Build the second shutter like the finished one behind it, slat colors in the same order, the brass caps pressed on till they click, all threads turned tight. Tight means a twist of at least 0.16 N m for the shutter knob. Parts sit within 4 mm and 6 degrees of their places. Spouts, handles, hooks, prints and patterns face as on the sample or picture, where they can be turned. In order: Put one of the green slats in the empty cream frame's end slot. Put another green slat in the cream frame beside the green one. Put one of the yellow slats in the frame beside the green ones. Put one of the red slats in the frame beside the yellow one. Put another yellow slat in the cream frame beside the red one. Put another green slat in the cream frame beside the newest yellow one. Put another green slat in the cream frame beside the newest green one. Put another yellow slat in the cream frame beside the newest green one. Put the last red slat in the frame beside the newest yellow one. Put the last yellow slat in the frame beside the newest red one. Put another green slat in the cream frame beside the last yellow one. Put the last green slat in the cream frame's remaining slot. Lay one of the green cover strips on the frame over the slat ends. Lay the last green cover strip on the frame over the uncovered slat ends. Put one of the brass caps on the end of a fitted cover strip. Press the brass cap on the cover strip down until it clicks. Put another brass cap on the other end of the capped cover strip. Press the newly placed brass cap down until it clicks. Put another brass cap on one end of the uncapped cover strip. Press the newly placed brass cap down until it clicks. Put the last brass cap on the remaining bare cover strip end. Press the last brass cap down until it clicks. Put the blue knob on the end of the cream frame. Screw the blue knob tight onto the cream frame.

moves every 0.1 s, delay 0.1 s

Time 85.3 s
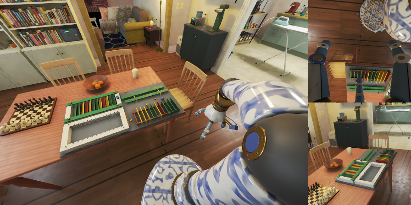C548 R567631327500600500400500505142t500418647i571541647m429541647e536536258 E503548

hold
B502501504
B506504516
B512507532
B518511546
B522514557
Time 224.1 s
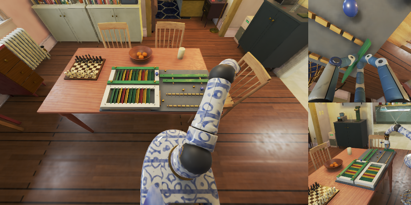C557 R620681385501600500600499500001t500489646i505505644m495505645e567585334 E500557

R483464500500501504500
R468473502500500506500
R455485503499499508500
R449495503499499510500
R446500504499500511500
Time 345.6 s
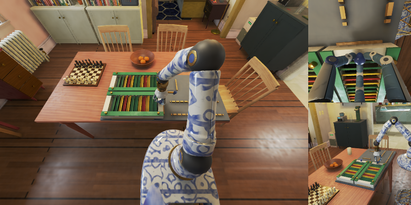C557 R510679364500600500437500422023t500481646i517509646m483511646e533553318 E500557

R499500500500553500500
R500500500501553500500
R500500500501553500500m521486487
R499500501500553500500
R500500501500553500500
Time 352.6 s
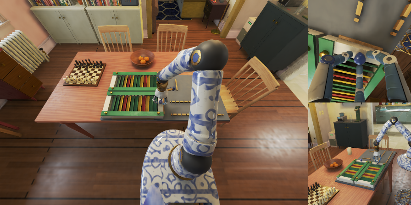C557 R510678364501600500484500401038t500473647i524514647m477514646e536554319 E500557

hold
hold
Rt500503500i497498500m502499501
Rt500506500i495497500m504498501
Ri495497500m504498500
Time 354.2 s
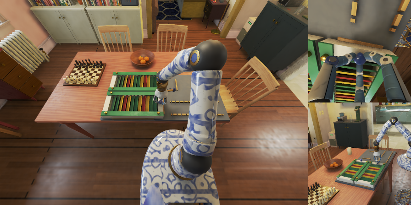C557 R510679364500600500460500408023t500482646i518510647m483510646e535554318 E500557

R500500500500554500500t500518491i475487485m523486486
R500500500500554500500m522486486
R500500500501554500500
R500500500501555500500
R500500501500554500500
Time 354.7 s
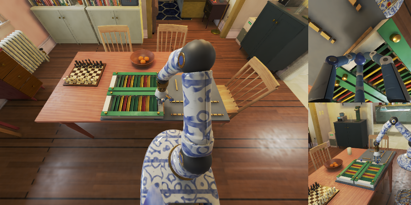C557 R510679364500600500401500486023t500481646i518509646m483510646e526553316 E500557

R500500501500554500500
R500500500501554500500e481500495
R500500500501554500500
R500500501501555500500
R501501501500555500500
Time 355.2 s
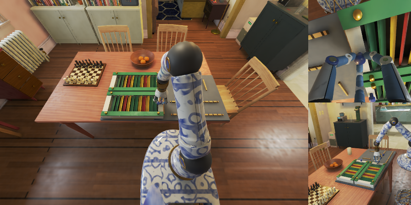C557 R510679364500600501436500577023t500481646i518509646m483510646e517553314 E500557

R501501500500554500500
R501501500501553500500
R501501500501554500500
R501501500500554500500
R501501501500554500500e478507495
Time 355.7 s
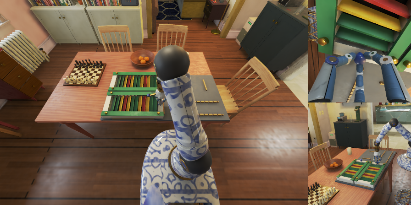C557 R510679364500600501532499595023t500481646i518509646m483510646e508554311 E500557

R501501500500555499500
R501501500500555499500
R501501500500554500500
R501501500500554500500
R501501500500554500500
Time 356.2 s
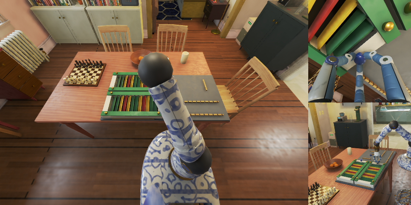C557 R509679364500600501598500521023t500481646i517509646m483510646e497558309 E500557

R501501500500554500500
R501501500500554499500
R501501500500552499500
R501501500500543500500
R501501500500533500500e487510498
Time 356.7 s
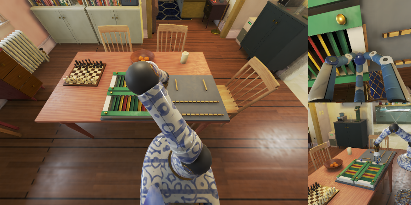C557 R510679364500600501570500429023t500481646i517509646m483510646e488563306 E500557

R501500500500529500500
R501501500500529500500i474489485
R501501500500529500500
R501500500500529500500i472492485m519483487
R501500500500529500500
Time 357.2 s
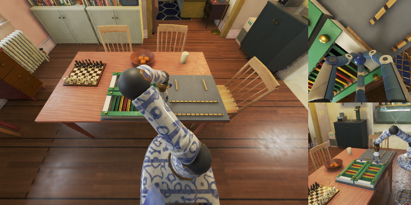C557 R509679364500600501520501402023t500482646i519506646m486513646e482567305 E500557

R502501499499528500500i471495485m517480487
R502501499499518500500i470496485m516479487
Ri469498485m515477487
R502500499500502500500t501518491m513476487
Rt501518490i469500484m514475486
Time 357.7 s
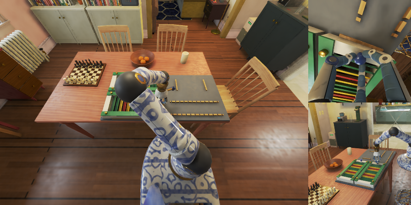C557 R509680364500600500483500401023t500482646i520504646m487515646e480570304 E500557

Rt501514493i476497488m514482489
Rt500505498i492499497m505493497
R500499499t500499500i501500500m501500500
Rt500499500i502501500m499500500
Rt500499500m499500500
R500499500t500498500i502502500m498501500
R500497500t500495500i504505501m495501500
R500493500500498500500t500488500i507509501m488502500
